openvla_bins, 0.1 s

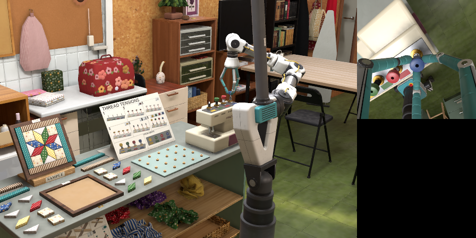R 296 -151 2524, -1 95 32, 94 11 -31, 22, tips 0 -16 199, 15 9 199, -15 9 199. Base. Camera 1717, 1 -95 -32

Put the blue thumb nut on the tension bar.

129 130 129 128 128 128 9 128 128 128 128 128 128 128 128 128 128 128 128
